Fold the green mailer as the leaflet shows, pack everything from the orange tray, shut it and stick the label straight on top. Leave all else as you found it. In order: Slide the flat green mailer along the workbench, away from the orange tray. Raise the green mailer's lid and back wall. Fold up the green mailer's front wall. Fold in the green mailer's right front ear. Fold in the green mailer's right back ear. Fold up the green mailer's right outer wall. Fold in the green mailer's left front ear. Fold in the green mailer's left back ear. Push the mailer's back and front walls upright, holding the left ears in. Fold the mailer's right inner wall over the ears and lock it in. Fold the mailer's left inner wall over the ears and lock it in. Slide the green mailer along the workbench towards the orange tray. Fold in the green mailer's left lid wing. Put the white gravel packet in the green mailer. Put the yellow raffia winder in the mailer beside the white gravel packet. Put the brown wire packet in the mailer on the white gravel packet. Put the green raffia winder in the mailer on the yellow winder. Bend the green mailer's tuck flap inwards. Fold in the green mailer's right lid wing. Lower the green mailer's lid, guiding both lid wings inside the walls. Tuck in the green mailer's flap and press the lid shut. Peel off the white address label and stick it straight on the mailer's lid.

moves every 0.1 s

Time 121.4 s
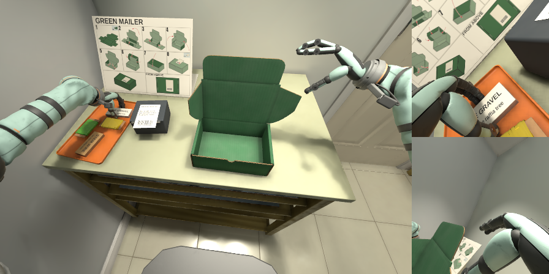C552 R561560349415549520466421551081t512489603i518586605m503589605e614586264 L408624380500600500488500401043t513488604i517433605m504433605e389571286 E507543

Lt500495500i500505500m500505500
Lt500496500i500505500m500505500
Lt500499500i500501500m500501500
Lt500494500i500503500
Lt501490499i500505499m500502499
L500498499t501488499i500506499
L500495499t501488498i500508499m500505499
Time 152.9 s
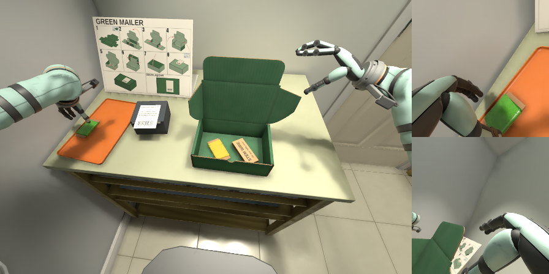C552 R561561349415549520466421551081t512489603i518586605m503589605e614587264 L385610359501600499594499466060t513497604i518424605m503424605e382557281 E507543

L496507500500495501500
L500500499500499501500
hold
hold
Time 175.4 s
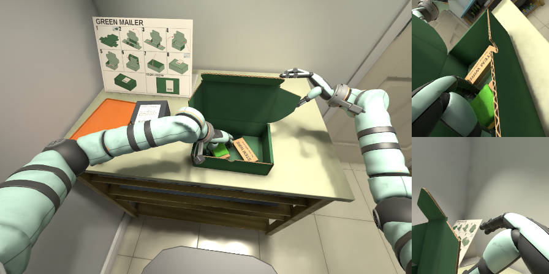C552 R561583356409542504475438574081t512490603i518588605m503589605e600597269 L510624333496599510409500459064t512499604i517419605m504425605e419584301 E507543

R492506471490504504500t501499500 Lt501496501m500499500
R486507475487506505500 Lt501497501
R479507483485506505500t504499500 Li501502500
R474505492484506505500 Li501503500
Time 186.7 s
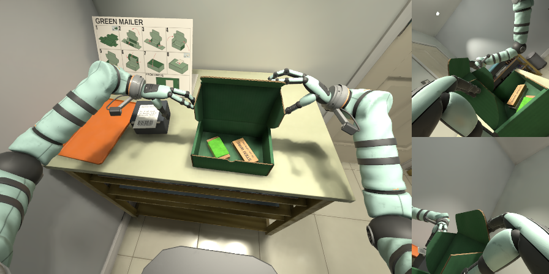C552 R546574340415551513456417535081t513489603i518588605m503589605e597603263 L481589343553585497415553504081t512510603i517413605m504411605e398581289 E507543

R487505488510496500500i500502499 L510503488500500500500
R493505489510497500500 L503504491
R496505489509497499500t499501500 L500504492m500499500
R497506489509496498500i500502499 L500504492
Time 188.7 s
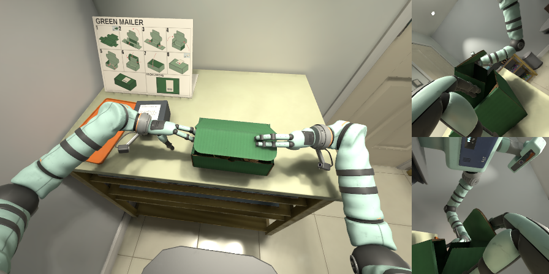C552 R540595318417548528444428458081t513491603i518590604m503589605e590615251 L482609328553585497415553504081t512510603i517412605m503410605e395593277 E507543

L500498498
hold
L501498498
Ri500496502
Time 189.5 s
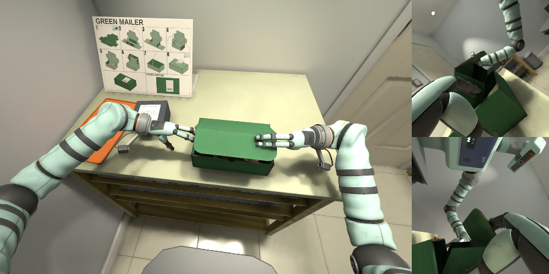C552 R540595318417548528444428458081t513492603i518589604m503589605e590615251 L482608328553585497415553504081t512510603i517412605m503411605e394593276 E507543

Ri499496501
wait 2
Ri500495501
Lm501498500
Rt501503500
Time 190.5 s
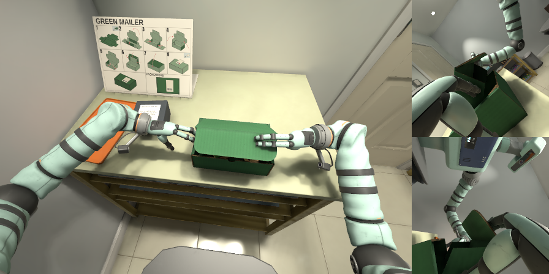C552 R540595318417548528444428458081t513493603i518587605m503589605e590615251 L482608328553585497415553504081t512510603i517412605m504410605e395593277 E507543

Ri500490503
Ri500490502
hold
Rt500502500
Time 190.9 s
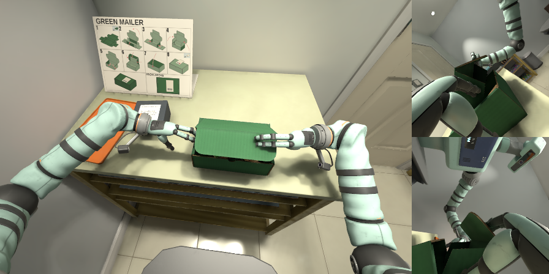C552 R540595318417548528444428458081t514493603i518584606m503589605e591615252 L482608328553585497415553504081t512510603i517412605m504410605e395593277 E507543

hold
Ri499493501 Lm500499499
hold
Lm499499499
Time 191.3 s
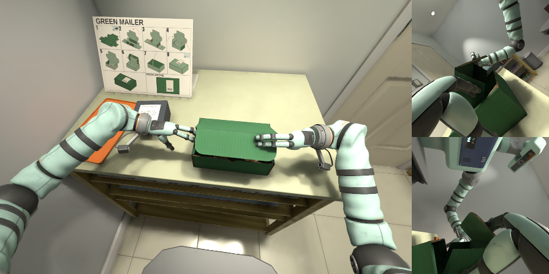C552 R540595318417548528444428458081t513493603i518583605m503589605e590615252 L482608328553585497415553504081t512510603i517412605m504410605e395593277 E507543

Ri499492502
Ri499491502
hold
Lm500498500
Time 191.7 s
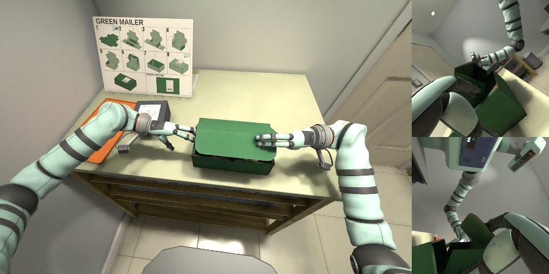C552 R540595318417548528444428458080t513493603i517582606m503589605e591615252 L482608328553585497415553504081t512510603i517412605m503410605e395593277 E507543

Ri500493501
hold
hold
Ri500494501
Lm500499500
hold
hold
hold
hold
hold
Lm501498500
hold
hold
hold
Lm500499500
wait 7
Lm500499499
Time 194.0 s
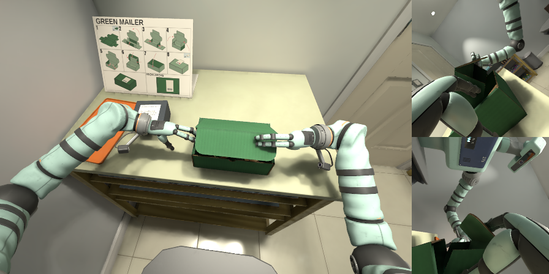C552 R540595318417548528444428458080t513493603i518582606m503589605e591615251 L482608328553585497415553504081t512510603i517412605m503410606e395593277 E507543

hold
hold
hold
hold
hold
hold
Lm500498500
hold
hold
Ri499495501
hold
hold
hold
hold
hold
hold
hold
hold
Ri500495501
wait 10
Ri500496500
hold
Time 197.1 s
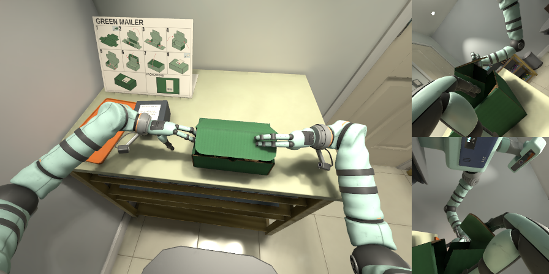C552 R540595318417548528444428458080t513494603i517583606m503589605e590615251 L482608328553585497415553504081t512510603i517412605m503410605e395593277 E507543

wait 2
Ri500494501
Ri500493502
Ri500492502
hold
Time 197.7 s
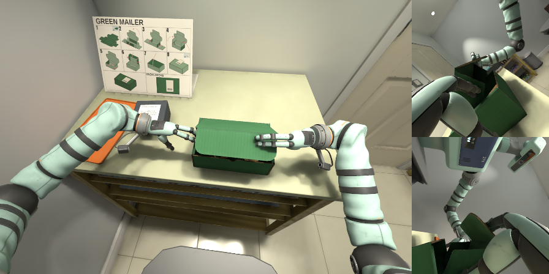C552 R540595318417548528444428458080t513494603i518583606m503589605e590615251 L482608328553585497415553504081t512510603i517412605m503410605e395593277 E507543

Ri500491502
hold
Ri500492501
Rt500501500 L500497500
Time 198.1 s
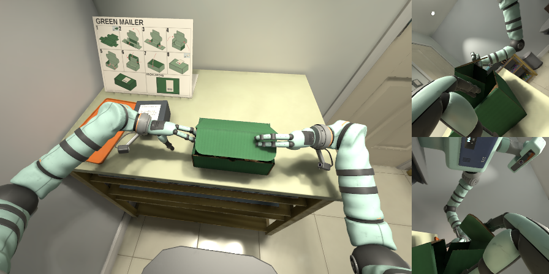C552 R540595318417548528444428458079t513494603i518581606m503589605e591615251 L482608328553585497415553504081t512510603i517412605m503410605e395593277 E507543

L495487500
L491475500500499501500
R503499499i500494501 L493465500496494502500
R506499498 L498459500492489504500m500500501
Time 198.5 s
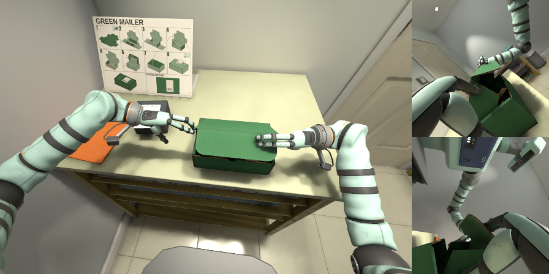C552 R540595318417549528444428458079t513493603i518581606m503589605e591615251 L479597328551586497414551496081t512510603i517412605m503409605e391587278 E507543

R506499498 L502456499489484506500m500501500
R503499499i499494501 L504455499487480507500
L514462497486478507500
L526472495486477507500
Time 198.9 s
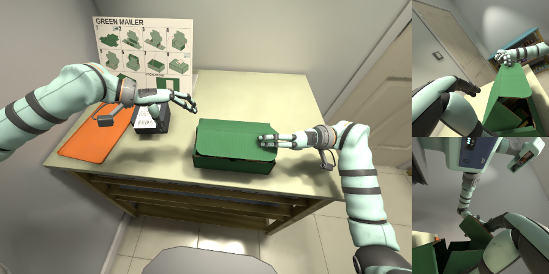C552 R541595318417549528444428458079t513493603i517581606m503589605e592614251 L482581328544590494415539465081t512510603i518412605m503410605e385567283 E507543

Ri500493501 L536484494486478507500
L542494494485478507500
L545498494485478507500
L545499493486477507500
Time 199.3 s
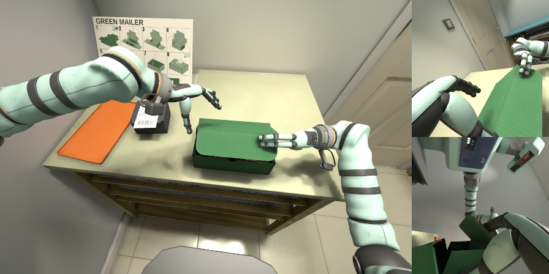C552 R541595318417548528444428458079t513493603i518581606m503589605e592614251 L501577325536592486432516428081t512510603i518412605m503410605e396555297 E507543

L545500493486477508500
L544503494486478508500
L539512496486478507500
R500498499t499501500 L531522497487478507500
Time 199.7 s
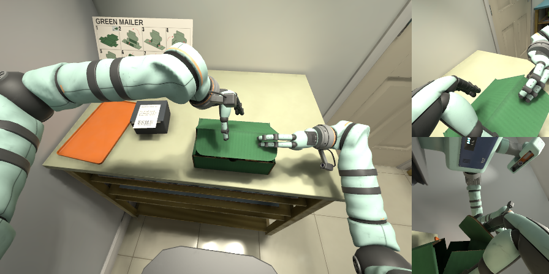C552 R541595318417548528444428458079t513494603i518581606m503589605e591614251 L519582323531592477460491409081t512510603i518412605m503410605e418548310 E507543

R501490499 L518521498492486505500
R503481500499500499500i499495501 L506515498
R513474510493503494500e515483516 L499507499
R525471522487507489500 L498501499500500499500
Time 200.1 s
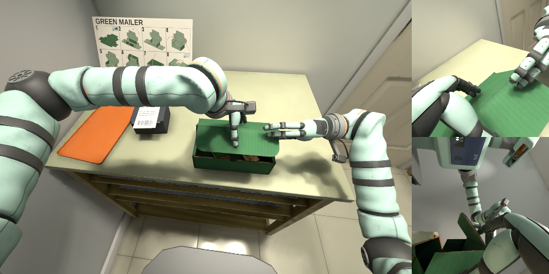C552 R546587322421556527438429466076t513494603i517576607m503589605e595611254 L522588323530592475468486406081t513510603i518412605m503410605e426549312 E507543

R531474530484508486500t500498501i500508499
R530482535483509486500t500497501i501512498
R523495537484509486500t500497500i501512497 Lt499500500
R514509538484509485500t500497499
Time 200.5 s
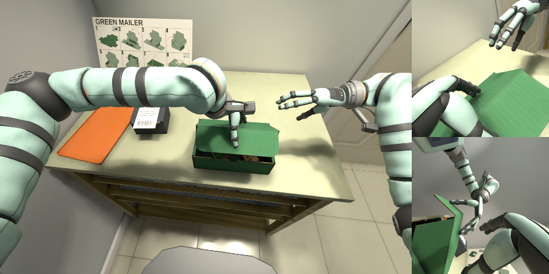C552 R558583337439577518421439492081t513491604i518586605m503589605e606593267 L522588323530592475468485406081t513511603i518412605m503410605e425550312 E507543

R502520535483509485500
R491527531483509485500t500499500
R484529528484509485500
R481531526484509485500
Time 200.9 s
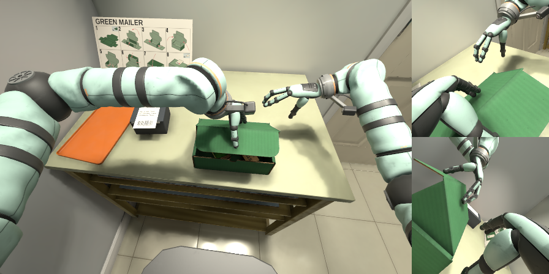C552 R555596351459591502410459517081t513490603i518587605m503589605e601584278 L522588323531592475468485406081t513511603i518412605m503410605e426550312 E507543

R481535518485509486500 Lt499499499
R482538509487508487500
R486535500492505491500 Lt499498499
R491527495 Lt499497500
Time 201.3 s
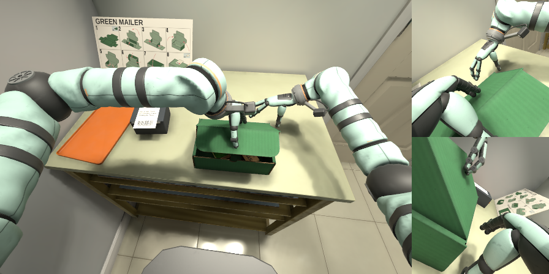C552 R549612354473596490407477530081t513490603i518588605m503589605e594584283 L522588323531592475468485406081t514510602i518412605m503410605e426550311 E507543

R495515495 Lt499496501
Lt499495502
hold
R499499499 Lt499495501
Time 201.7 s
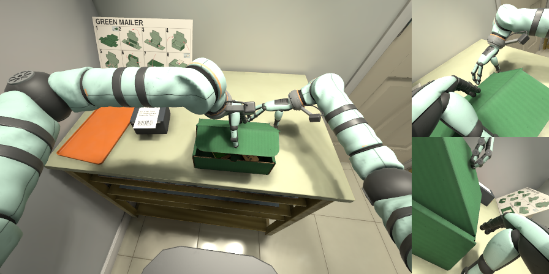C552 R549614354473596490407477530081t513490603i518588605m503589605e594586282 L522588323531592475468485406081t513509603i518412605m503410605e426550312 E507543

hold
Lt498496500
R499498499 Lt498498500
R499497498
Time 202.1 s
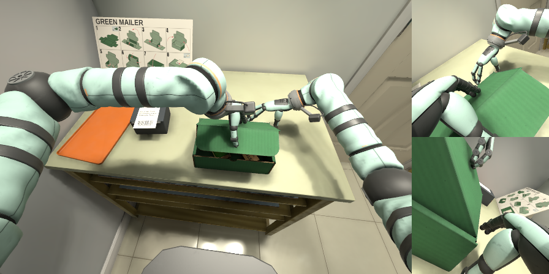C552 R548614354473596491407477530081t513490603i518588605m503589605e593586282 L522588323531592475468485406081t513507603i518412605m503410605e426550312 E507543

hold
R499499499
R499499499
hold
Lt499498500
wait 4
Lt500499500
hold
hold
hold
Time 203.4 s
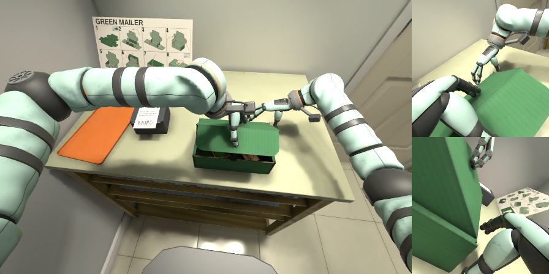C552 R548614353473596491407477530081t513490603i518588605m503589605e594586282 L522588323531592475468485406081t513507602i518412605m503410605e426550312 E507543

hold
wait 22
R499498494500498501500 L499501499505500499500t499488503i500504500m500504500
R498498489500497501500 L499503500509499499500t499489502i500510500m500510500
R498498491 L499504500510499499500i500511500m500512500
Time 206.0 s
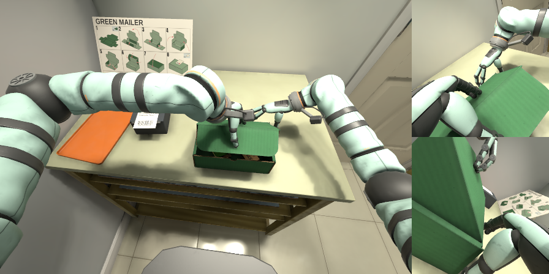C552 R548614351473596490407476528081t513490603i517588605m503589605e595587281 L522589324532593483468494405073t513503604i517419606m504416605e425551312 E507543

L500505499511500498500t500497500i500506499m500511500
L499507499514501497500t500490501i500497500m500500501
L499508498515501497500t500490501
Ri502502499 L499507499515502497500t500485501i500501501m499500500
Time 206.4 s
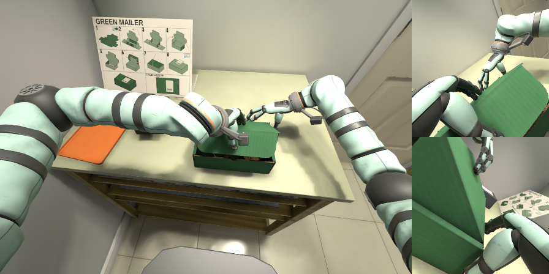C552 R548614351473596490407476528081t513490603i516588605m503589605e595587280 L521592324535594502467514407069t513500604i518417606m504418606e424556311 E507543

L500506500514502497500t499488501m500503500
Ri502503499 L500507500514503496500t499490500
Ri503503499 L500507500514503496500i500502500m500502500
Ri503504499 L500505500509502498500
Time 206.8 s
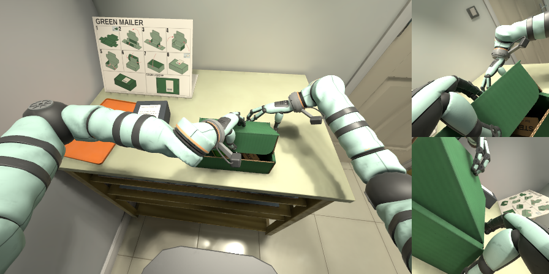C552 R548614351473596490407476528081t513489603i517588605m503589605e595587280 L521594325540590517465532412059t513493605i517422606m503421606e422564309 E507543

hold
hold
R500498499500500500500 L500499499
hold
Lt500494500i500502500m500503500
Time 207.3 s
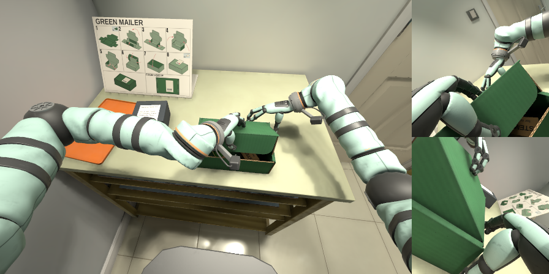C552 R548614351473596489407477529081t513489603i518590604m503589605e595587280 L521595324540590519464535413057t513492605i517423606m503421606e422565309 E507543

hold
Li500502500
hold
L499502499504501499500
R498498498501499500500 L499507498509502497500
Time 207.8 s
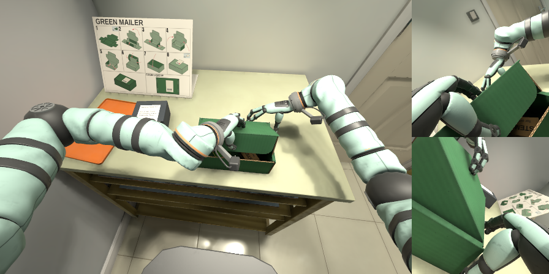C552 R548614351473596489407477529081t513489603i518590604m503589605e595587280 L521595324541589521464537415054t513491605i517424606m503424606e421566308 E507543

L498510497512502495500t500496500
L498511497513502495500t500498500i500499500m500499500
L499511496508501497500t499506500m500501500
L499510494t499507500i500501499
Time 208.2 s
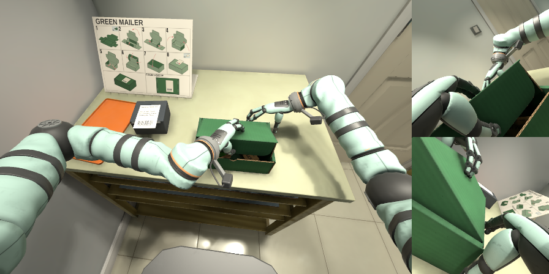C552 R548614351473596490407476528081t513489603i518589604m503589605e595587280 L521599324546583533464551422053t514490605i517424606m503424606e419574305 E507543

L499508494496500500500t499511499i500498499m500498499e500501500
Ri502501500 L499507494490500501500t498509499
L498504495488500502500m500498500
L499502496488500502500t499501500
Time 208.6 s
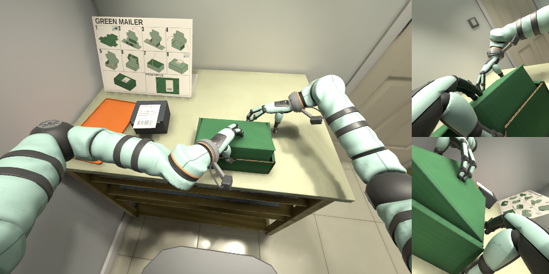C552 R548614350473596490407476528081t513490603i518590604m503589605e595587280 L520603321545586524464542417069t513502604i517422605m504420604e419574305 E507543

L500500498489500501500t500498501
L500500498490500501500t500497501m500503501
L500501498489500502500
L500500499489500501500
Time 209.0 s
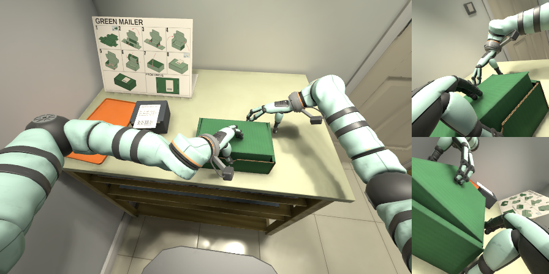C552 R548614350473596490407476528081t513490603i518589604m503589605e595587280 L520603320543590510463527411067t512500605i517422605m504419605e419570306 E507543

L500500499490501501500t500499500m500504500e499487503
L500501499489501501500m500504500
L500501500487500502500m500505500
L500501500484500502500
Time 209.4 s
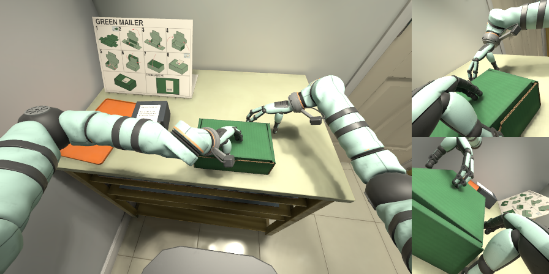C552 R548614350473596490407476528081t513490603i519589604m503589605e595587280 L520604320542591494463511408066t513499605i517422605m504420605e419565307 E507543

L500501500488500501500m500505500
Ri500501500 L499502499495500501500
L499502498
Ri499500500 Lm499504501
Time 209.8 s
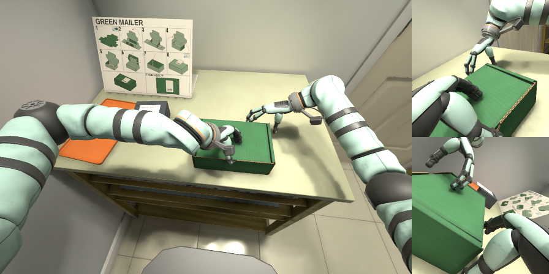C552 R548614350473596490407476528081t513490603i519590604m503589605e595587280 L520605320541590484462501407065t513499605i517422605m504422605e419563308 E507543

hold
hold
R500489501t500501500i500498500m500499500 L500488498i500502500
R500480503t500506501i500493501m500493500 L497477500501499500500t500494500i500508500m499507500
R500480502t500512501i500488501m500488500 L480473510508495499500t500489500i500513501m500510500
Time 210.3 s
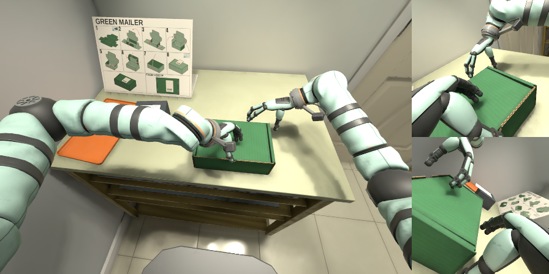C552 R548611351473596490407476528081t513490603i518588604m503589605e595585281 L520602320541590484463501407063t513499605i517423605m503425606e418560308 E507543

R499485501500500499500t500515501i500485501m500488500 L462476518516491497500i500513500m500512499
R499487500501499497500t500513500i500487500m500488500 L452483517520490497500t500490500i500512500m500511500
R500488500501499496500t500512500i500488500m500488500 L447490512520489497500t500490500i500505500m500506500e456504474
R502488500502499495500t500503500i500498500m500498500 L445499506520488497500t500499500i500502500m500501500e456508468
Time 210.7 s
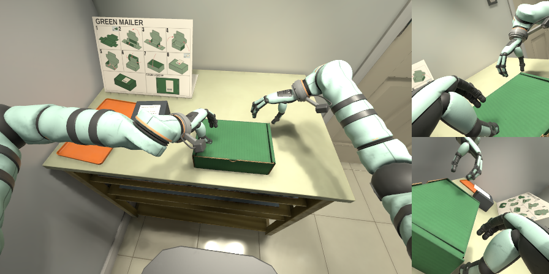C552 R548604352476597491406480527052t513507604i518570605m503572605e596582283 L501593328545588515478528407035t513486605i517439605m503439606e401559300 E507543

R502488499502499495500t500513499i500492500m500495500 L447504501520489497500t501490498i500508498m500505498
R502490498502499496500t500504500i500497500m500496500 L457505498516492498500t500498500i500502500m500501500
R501493497t500507500i500495500m500497500 L469505498512494498500t500493499i500504500m500503500e477513472
R501494497501499498500t501516497i499488498m500492499 L476504498510495498500t501486497i500508498m500504499e482535466
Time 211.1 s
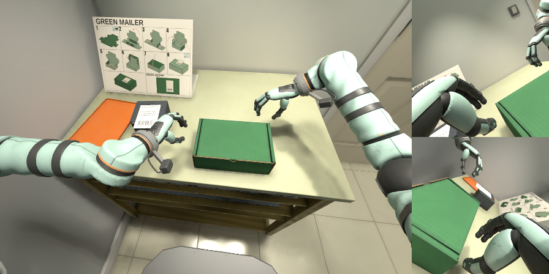C552 R549601352482598493404484525039t513515604i518565605m503568605e597579284 L481595329544579542491550414027t513481604i517442605m503441605e386564285 E507543

R502494498501499497500t500498500i500501500m500498500 L475503499509494499500t500501500i500498500m500499500e485554454
R502494495501499497500i500503500 L463505501513491498500t500504501e482540447
R501493491502499496500 L451509502518489497500m500497501
R501495489502499495500 L450516506520489497500
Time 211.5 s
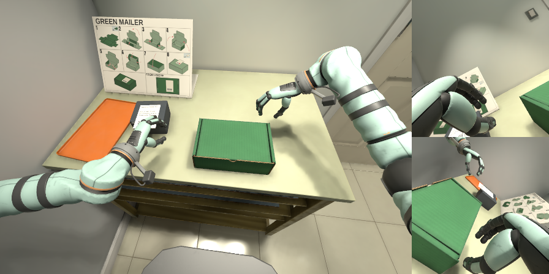C552 R550599350488599495403489523038t513515604i518565605m503565605e599578283 L465597330540568561503566425027t513480604i517441605m503440605e377578263 E507543

R502497488502499495500 L454523512520489497500e495518463
R502498489502498495500 L464525514515491498500e501518477
R501499489502498495500 L475521512508495499500e502511489
R501499488501499495500 L486511508504498500500
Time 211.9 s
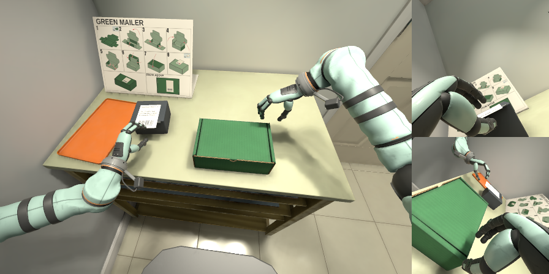C552 R551598346496600498402496521040t513513604i518565605m503565605e603578281 L448607337534551579513581442028t513481605i517440605m503440605e376583251 E507543

R501499488501499496500 L495503502
R501498491501499497500
R501498495
hold
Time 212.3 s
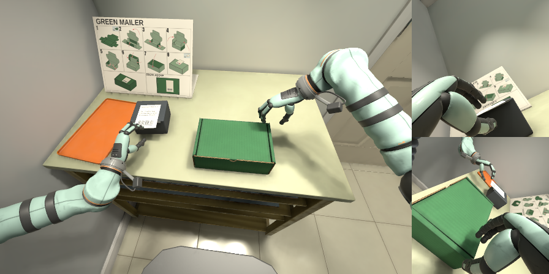C552 R551598343501600500402501520040t513513604i518565605m503565605e605578280 L447608337533550580513581443028t513481605i517440605m503440605e376584251 E507543

hold
hold
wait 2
R501498499
hold
